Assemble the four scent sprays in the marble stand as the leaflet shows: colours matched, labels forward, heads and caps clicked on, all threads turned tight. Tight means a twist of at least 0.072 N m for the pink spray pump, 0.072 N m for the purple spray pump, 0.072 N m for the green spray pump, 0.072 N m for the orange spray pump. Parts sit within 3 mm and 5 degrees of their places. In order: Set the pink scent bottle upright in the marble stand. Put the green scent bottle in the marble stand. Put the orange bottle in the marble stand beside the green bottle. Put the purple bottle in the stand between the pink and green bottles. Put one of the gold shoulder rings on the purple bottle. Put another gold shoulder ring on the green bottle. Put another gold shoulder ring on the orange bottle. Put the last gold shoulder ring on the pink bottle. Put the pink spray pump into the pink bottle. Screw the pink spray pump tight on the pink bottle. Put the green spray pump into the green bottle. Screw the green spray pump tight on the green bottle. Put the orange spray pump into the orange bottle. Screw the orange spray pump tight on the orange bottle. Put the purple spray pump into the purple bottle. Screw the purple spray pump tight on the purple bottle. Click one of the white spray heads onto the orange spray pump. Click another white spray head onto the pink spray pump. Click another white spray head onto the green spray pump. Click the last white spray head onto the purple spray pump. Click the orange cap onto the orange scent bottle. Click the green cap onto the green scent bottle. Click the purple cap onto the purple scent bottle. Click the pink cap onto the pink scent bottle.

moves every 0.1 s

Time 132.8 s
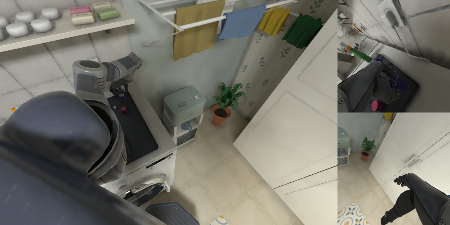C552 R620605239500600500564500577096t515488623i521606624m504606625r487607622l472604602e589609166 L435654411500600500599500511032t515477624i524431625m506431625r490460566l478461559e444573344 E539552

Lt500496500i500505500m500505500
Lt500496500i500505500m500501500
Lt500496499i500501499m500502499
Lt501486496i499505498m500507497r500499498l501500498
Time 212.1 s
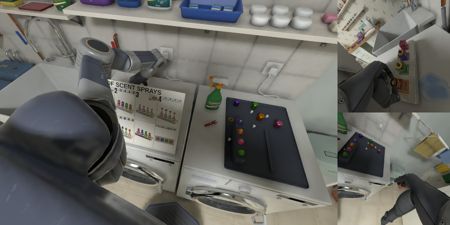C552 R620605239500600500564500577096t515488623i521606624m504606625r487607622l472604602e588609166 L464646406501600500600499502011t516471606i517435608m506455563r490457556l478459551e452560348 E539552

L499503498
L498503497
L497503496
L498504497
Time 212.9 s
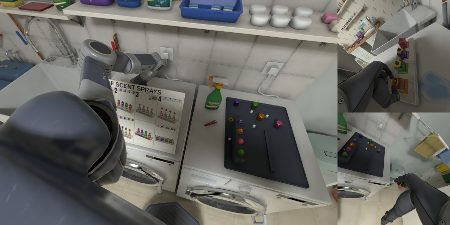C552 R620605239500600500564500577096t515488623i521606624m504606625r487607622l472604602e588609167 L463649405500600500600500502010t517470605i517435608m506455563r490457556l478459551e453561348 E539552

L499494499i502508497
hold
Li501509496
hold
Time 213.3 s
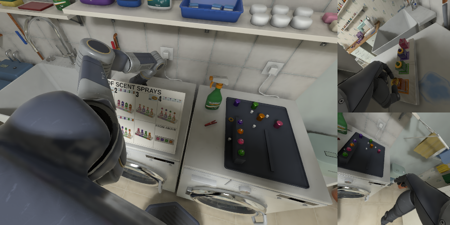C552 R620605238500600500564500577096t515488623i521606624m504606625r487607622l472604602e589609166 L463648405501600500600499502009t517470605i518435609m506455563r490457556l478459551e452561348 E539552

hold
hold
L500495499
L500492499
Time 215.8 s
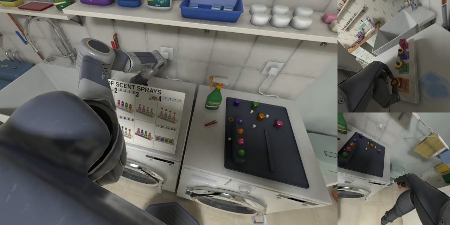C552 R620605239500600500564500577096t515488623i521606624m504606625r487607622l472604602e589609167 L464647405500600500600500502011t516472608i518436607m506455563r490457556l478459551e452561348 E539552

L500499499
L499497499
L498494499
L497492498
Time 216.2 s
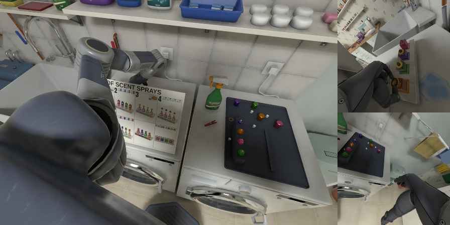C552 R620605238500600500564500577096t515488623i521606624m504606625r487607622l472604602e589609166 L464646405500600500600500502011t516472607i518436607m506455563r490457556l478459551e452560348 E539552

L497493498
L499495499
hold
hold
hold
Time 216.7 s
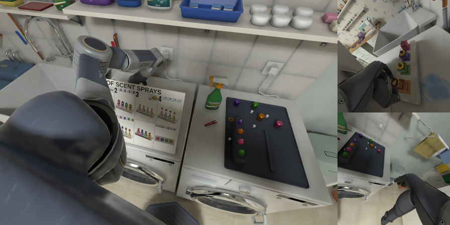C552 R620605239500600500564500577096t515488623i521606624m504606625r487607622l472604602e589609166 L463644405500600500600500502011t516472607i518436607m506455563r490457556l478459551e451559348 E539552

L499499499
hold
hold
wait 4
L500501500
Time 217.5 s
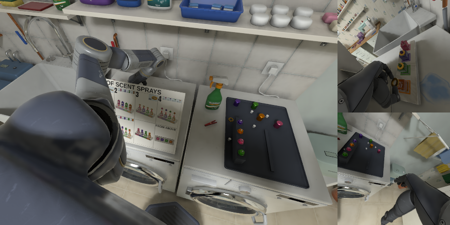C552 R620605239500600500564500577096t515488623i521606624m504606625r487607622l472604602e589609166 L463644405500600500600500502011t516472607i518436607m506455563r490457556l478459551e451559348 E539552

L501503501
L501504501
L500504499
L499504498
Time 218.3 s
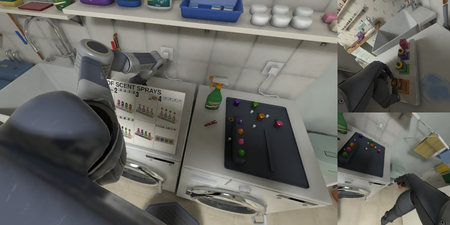C552 R620605239500600500564500577096t515488623i521606624m504606625r487607622l472604602e589609166 L463648405500600500600500502011t516472607i518436607m506455563r490457556l478459551e451561348 E539552

L501505499e506502502
L500505499
L499504499t501493496i502508496
hold
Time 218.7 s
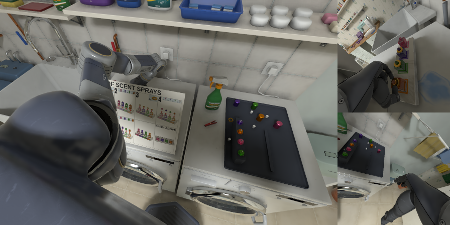C552 R620605238500600500564500577096t515488623i521606624m504606625r487607622l472604602e588610166 L463651405500600500600500502011t516472607i518436607m506455563r490457556l478459551e452563348 E539552

hold
hold
hold
hold
Lt500496498i500505498
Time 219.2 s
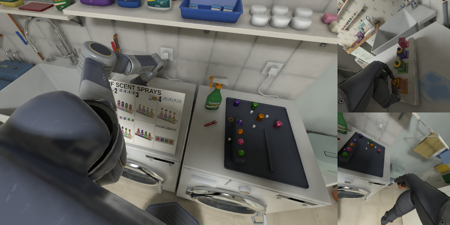C552 R620605239500600500564500577096t515488623i521606624m504606625r487607622l472604602e588610167 L463651405500600500600500502011t517471607i518436607m506455563r490457556l478459551e452563348 E539552

Lt500499500i500501500
Lt500501500i500499500
Lt500503501i500497500
Lt500504500i500496500
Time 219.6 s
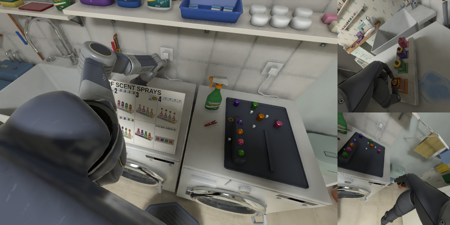C552 R620605239500600500564500577096t515488623i521606624m504606625r487607622l472604602e588610166 L463651405500600500600500502014t517473607i518434607m506455563r490457556l478459551e452563348 E539552

Lt499507500i499494500m500500502r500501501l500501501
Lt499505500i499495500m500501506r500501502l501503503
Lt500502499r500502506l500501504
Lm500500506r500501504l501501503
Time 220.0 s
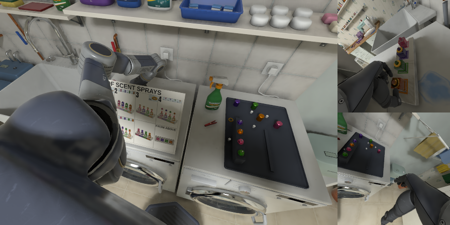C552 R620605238500600500564500577096t515488623i521606624m504606625r487607622l472604602e588610166 L463651405500600500600500502021t516478607i517428608m506456568r490459560l478461554e452563348 E539552

Lm500500506l501500505
L500497499r500502503
L500491499r500502503
L503484497500501500500m500500501r500501503l500500502
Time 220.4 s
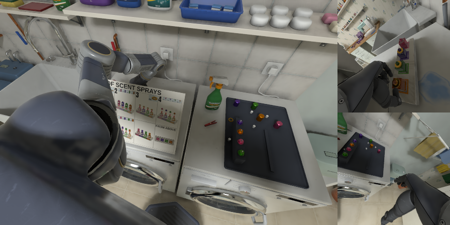C552 R620605238500600500564500577096t515488623i521606624m504606625r487607622l472604602e588610166 L463649405500600500600500502021t517478606i517428608m506456574r490461564l479461558e452562348 E539552

L509477495500504500500r500500502
L517471492500509500500
L526466488500513500500r500499501e499470498
L532466485500516500500r500499501
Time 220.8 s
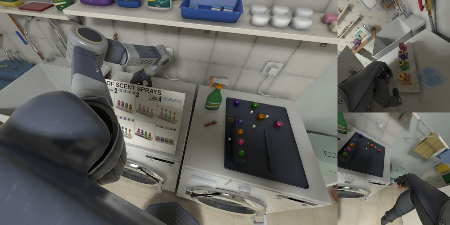C552 R620605238500600500564500577096t515488623i521606624m504606625r487607622l472604602e588610166 L472636401500600500599500487021t517478606i517428608m506456574r490460565l479461559e450552347 E539552

L536468483500518500500
L538472483500518500500
L541476482500518500500e507490500
L544480481499518500500e510497502
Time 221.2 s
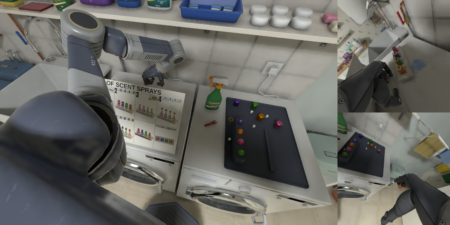C552 R620605239500600500564500577096t515488623i521606624m504606625r487607622l472604602e588609167 L490624393500600500592500460021t517478606i517428608m506456574r490460566l479461559e452543346 E539552

L545483480499518500500e512499503
L546486480500517500500
L547489480500517500500
L548490480500517500500
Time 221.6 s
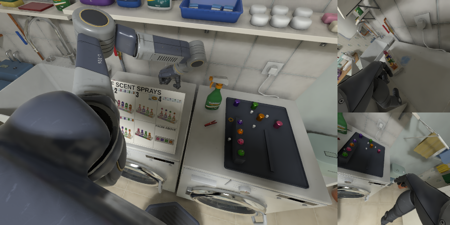C552 R620605239500600500564500577096t515488623i521606624m504606625r487607622l472604602e588609166 L510618385499600500578500437021t517478606i517428608m506456574r490460566l479461559e459542348 E539552

L548491480500516499500e529496503
L549493480500516499500e531496502
L549494479500516500500e532499501
L548495479500516500500e533501500
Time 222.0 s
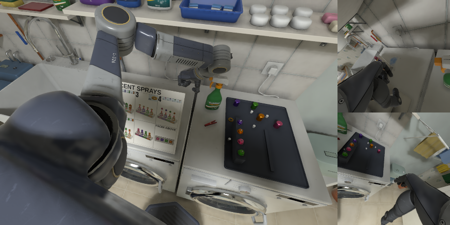C552 R620605239500600500564500577096t515488623i521606624m504606625r487607622l472604602e588609166 L532615376499600500560500420021t517478606i517428608m506456574r490460566l479461559e472541349 E539552

L548495480500516499500e532502499
L548496480500516499500e533502497
L548497481500516500500e535502495
L548498481500516500500e534505494
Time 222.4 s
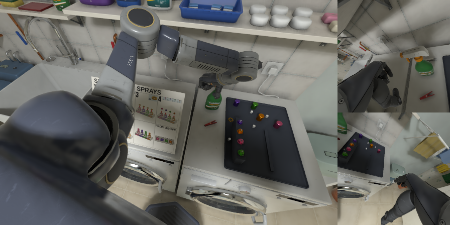C552 R620605238500600500564500577096t515488623i521606624m504606625r487607622l472604602e588610167 L554614367499600500539500408021t517478606i517428608m506456574r490460566l479461559e487542347 E539552

L549499482500516499500e531511494
L548501483500517499500e531510492
L547503485500518500500
L545505488500518500500
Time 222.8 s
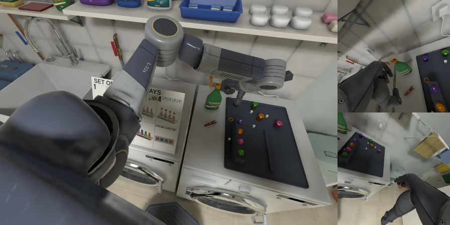C552 R620605238500600500564500577096t515488623i521606624m504606625r487607622l472604602e588609167 L575615360499600500514500401021t517478606i517428608m506456574r490460566l479461559e501546344 E539552

L541507491500518499500
L536510497500518499500
L530516503500518499500e513511494
L522522511500518499500
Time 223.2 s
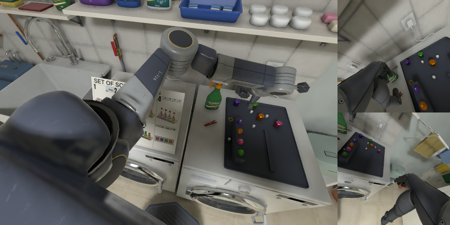C552 R620605239500600500564500577096t515488623i521606624m504606625r487607622l472604602e588609167 L591621360499600500486499401021t517478606i517428608m506456574r490460566l479461559e510551340 E539552

L510529522500517499500
L499535530500516498500
L491538535501514498500e484523509
L487538535501512499500e487520506
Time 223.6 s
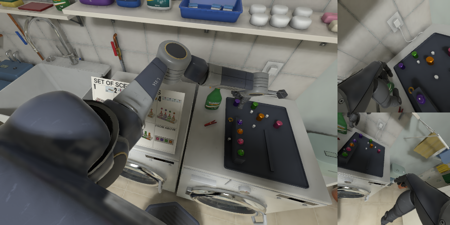C552 R620605238500600500564500577096t515488623i521606624m504606625r487607622l472604602e588609166 L591636372499600500464500407021t517478606i517428608m506456574r490460566l479461559e507560342 E539552

Re500500500 L487536531500510499500e489523504
L488534526500508499500e491524502
L490530519500506499500e494522500
L493522514500504499500e498514498
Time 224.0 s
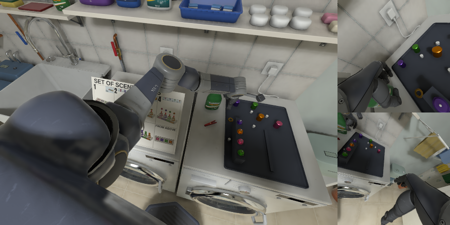C552 R620605238500600500564500577096t515488623i521606624m504606625r487607622l472604602e588610166 L588650382500600500453499412021t517478606i517428608m506456574r490460566l479461559e503569343 E539552

L496515507e501510497
L498508502e502508498
L498503500501500500500
hold
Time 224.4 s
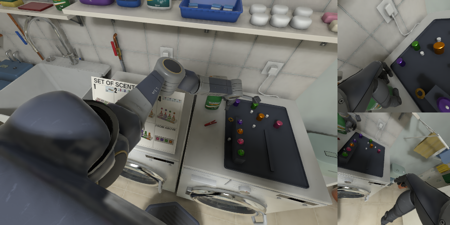C552 R620605238500600500564500577096t515488623i521606624m504606625r487607622l472604602e588609166 L587653384500600500452500412021t517478606i517428608m506456574r490460566l479461559e503572342 E539552

hold
hold
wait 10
L499501495
L501503489
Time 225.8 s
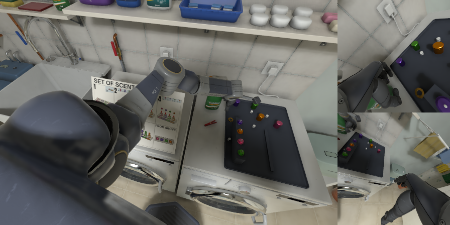C552 R620605238500600500564500577096t515488623i521606624m504606625r487607622l472604602e588609166 L587654382500600500452500412021t517478606i517428608m506456574r490460566l479461559e503572342 E539552

L503505483
L505506478
L506509474
L506512474
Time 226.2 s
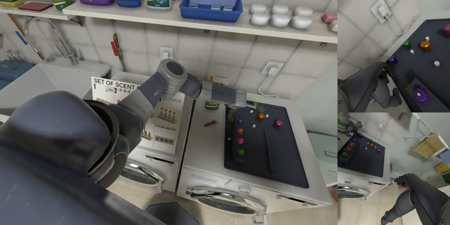C552 R620605238500600500564500577096t515488623i521606624m504606625r487607622l472604602e588609166 L590657373500600500452500412021t517478606i517428608m506456574r490460566l479461559e505573341 E539552

L504518482e510508492
L501522492e509511492
L499521498e507513492
L499517500e505512493
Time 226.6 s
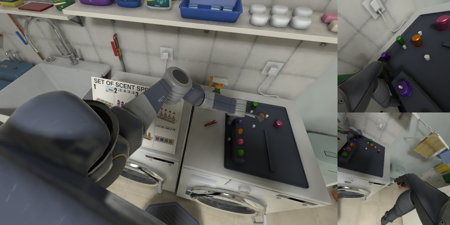C552 R620605238500600500564500577096t515488623i521606624m504606625r487607622l472604602e588610166 L591667369500600500452500412021t517478606i517428608m506456574r490460566l479461559e508578338 E539552

L499511500
L498507499
hold
hold
hold
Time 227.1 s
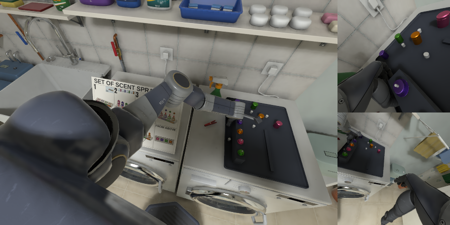C552 R620605238500600500564500577096t515488623i521606624m504606625r487607622l472604602e588609167 L591669370500600500452500412021t517478606i517428607m506456574r490460566l479461559e509580337 E539552

Lt501496501i500504501
Lt500495500
Li500505500
L498502499i500505500
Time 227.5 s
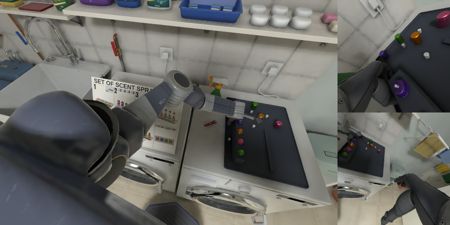C552 R620605238500600500564500577096t515488623i521606624m504606625r487607622l472604602e588609167 L591669370500600501452501412015t517474606i517431607m506456574r490460566l479461559e509580337 E539552

Lt500499500i500505500
Lt500502500
Lt500504500i500504500
L499502498i501505500
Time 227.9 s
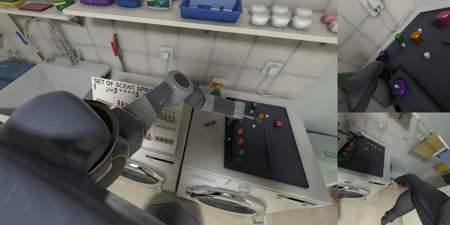C552 R620605238500600500564500577096t515488623i521606624m504606625r487607622l472604602e588609167 L591669370500600501452501412015t517475606i518435607m506456574r490460566l479461559e509580337 E539552

hold
L498502497i500504501
Li500504501
Li500504501
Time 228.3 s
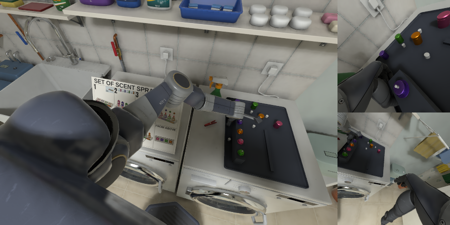C552 R620605239500600500564500577096t515488623i521606624m504606625r487607622l472604602e588609167 L591669370500600501452501412015t517477606i518438608m506456574r490460566l479461559e509580337 E539552

Li501505500
Li500501500
Lt500497500i500503499m500500499r500500499
L498502497t500496499i500503498m500500497r500500498l500500498
Lr500500497
Li501505498m500500497r500500497l501500497
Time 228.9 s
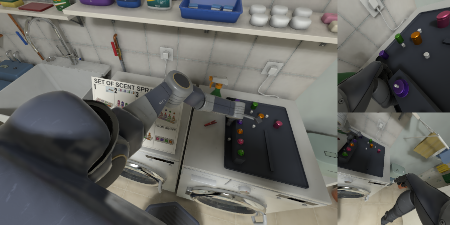C552 R620605239500600500564500577096t515488623i521606624m504606625r487607622l472604602e588609167 L591669370500600501452501412013t517475606i518438607m506456571r490460564l478461558e509580337 E539552

Li501505499m500500497l501499498
Lt501498499r500499498
Lt500497499i501506498m500500498l500499498
L499499500t500496499m500500498r500499498
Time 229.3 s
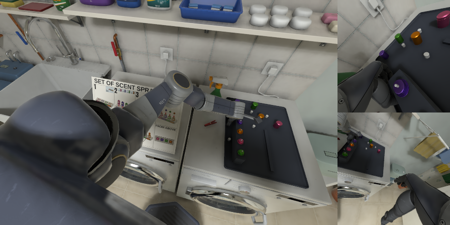C552 R620605239500600500564500577096t515488623i521606624m504606625r487607622l472604602e588609167 L591669370500600501452501412013t517475606i518438608m506456568r490459561l479460555e509580337 E539552

L499496499i501507497m500500498r499499498l500500498
L499492499
L499483499500501500500t500495497i502509496m500499498r500499498l500499498
L498473498
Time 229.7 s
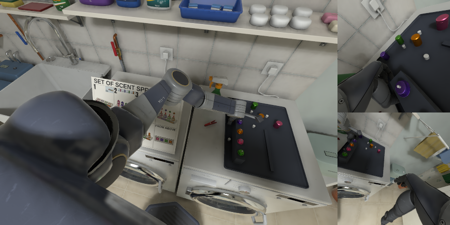C552 R620605238500600500564500577096t515488623i521606624m504606625r487607622l472604602e588609166 L591666369500600500452500412012t517474607i518438608m507456566r490458559l478459553e508578338 E539552

L499462495500503500500i502510496m500500497r500499497l500499498e490477511
L500455492499506500500e490472511
L501451486499510500500e487470511
L501451480500514500500e485470510
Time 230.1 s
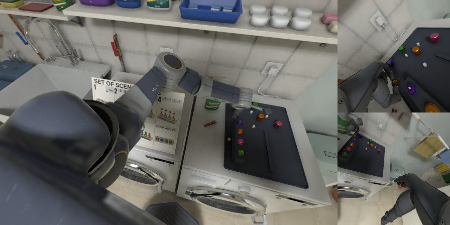C552 R620606238500600500564500577096t515488623i521606624m504606625r487607622l472604602e587610166 L592647365500600500444500417011t518473607i519437609m507456563r490457557l478458551e503566343 E539552

L501454476500517500500e487473508
L502456474500518500500e488474505
L502456473499517500500
L501455472499515500500
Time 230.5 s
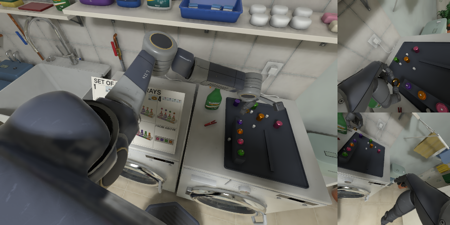C552 R620605238500600500564500577096t515488623i521606624m504606625r487607622l472604602e588609167 L593627355500600500425500434011t518473607i519437609m507456563r490457556l478458551e497554346 E539552

L500453472500512500500e493476500
L500453473500510500500e496475498
L499458476499507500500e497477497
L499465480499505500500
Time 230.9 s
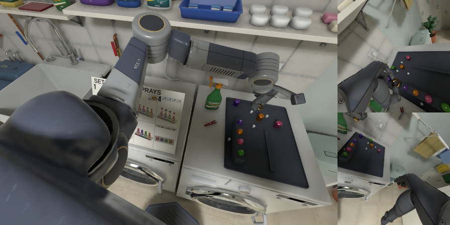C552 R620605238500600500564500577096t515488623i521606624m504606625r487607622l472604602e588609167 L593608343500600500416500446011t518473607i519437609m507456563r490457556l478458551e494543346 E539552

L499472485500504500500
L499480490
L498490495
hold
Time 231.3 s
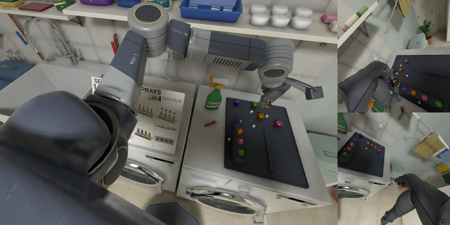C552 R620605239500600500564500577096t515488623i521606624m504606625r487607622l472604602e588609167 L593599338500600500414500449011t518473607i519437609m507456563r490457556l478458551e493539345 E539552

hold
hold
hold
B498504500
B494514499
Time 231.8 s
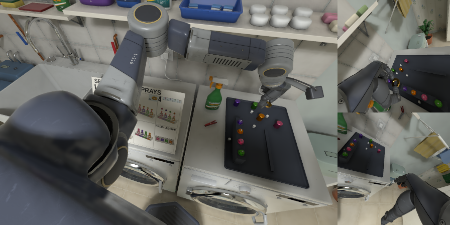C552 R620606239500600500564500577096t515488623i521606624m504606625r487607622l472604602e587609167 L593599339500600500414500449011t518473607i519437609m507456563r490457556l478458551e493540345 E539552

B487528498
B482540498
B479547498
B478549497
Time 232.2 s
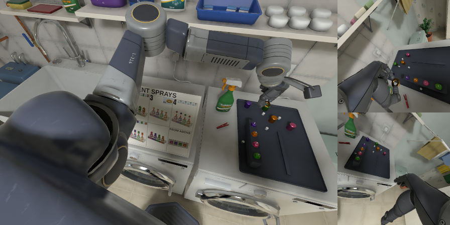C552 R619605239500600500564500577096t515488623i521606624m504606625r487607622l472604602e591609166 L592599339501600500414501449011t518473607i519437609m507456563r490457556l478458551e495539345 E539552

B480545497
B484535498
B490521499
L506500497
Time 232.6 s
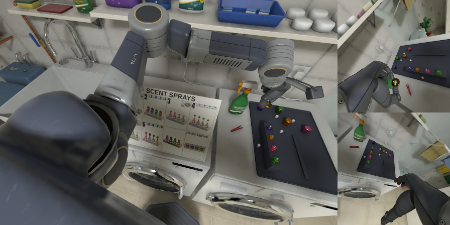C552 R621605238501600500564500577096t515488623i521606624m504606625r487607622l472604602e591609166 L594599338501600500414501449011t518473607i519437609m507456563r490457556l478458551e496540344 E539552

hold
hold
hold
L494498500500500500500
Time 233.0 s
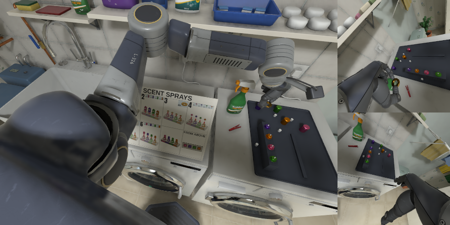C552 R620606239500600500564500577096t515488623i521606624m504606625r487607622l472604602e587609167 L593599338500600500414500449011t518473607i519437609m507456563r490457556l478458551e492540345 E539552

hold
hold
hold
hold
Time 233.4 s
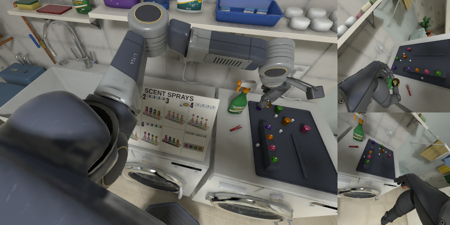C552 R620605238500600500564500577096t515488623i521606624m504606625r487607622l472604602e588609167 L593599338500600500414500449011t518473607i519437609m507456563r490457556l478458551e494539345 E539552

hold
L491499505500499500500
L481499512
L472499519500498500500
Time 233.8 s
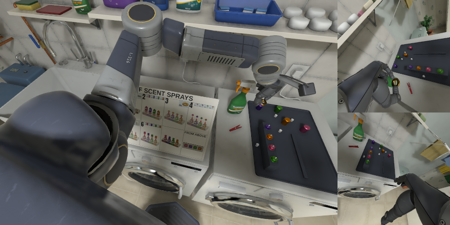C552 R620605239500600500564500577096t515488623i521606624m504606625r487607622l472604602e588609167 L588599342500600500414500448011t518473607i519437609m507456563r490457556l478458551e490540346 E539552

L466500523500497500500e468499506
L461500528500497500500e461498505
L457500531500497500500e457499503
L455501532500496500500e456510503
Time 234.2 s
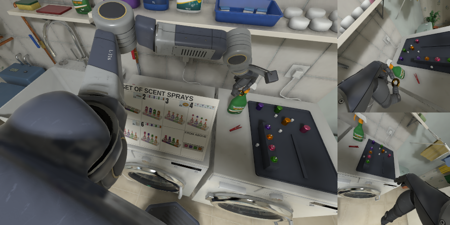C552 R620605238500600500564500577096t515488623i521606624m504606625r487607622l472604602e588610167 L571599355500600500417500444011t518473607i519437609m507456563r490457556l478458551e473539348 E539552

L455501532500496500500e456516501
L454502532500496500500
L454502532500496500500
L455502531500496500500e462508492
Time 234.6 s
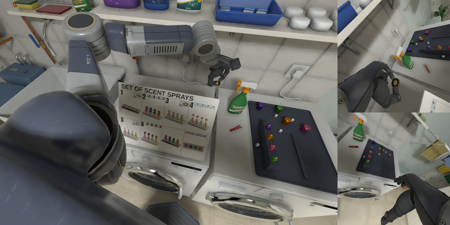C552 R620605238500600500564500577096t515488623i521606624m504606625r487607622l472604602e588609166 L552600369500600500421500439011t518473607i519437609m507456563r490457556l478458551e454545347 E539552

L455504530500496500500e465506490
L455504530500496500500e468507489
L454505530500497501500e470508488
L454505530500497501500e472508487
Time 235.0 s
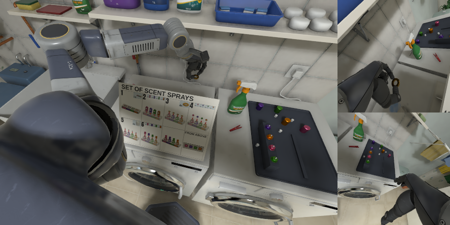C552 R620605239500600500564500577096t515488623i521606624m504606625r487607622l472604602e588610167 L532603383500600500424500435011t518473607i519437609m507456563r490457556l478458551e439548342 E539552

L454506530500496500500e474512487
L454508528500496500500e478513488
L453509527500496500500e479512487
L453510527500496500500e482512488
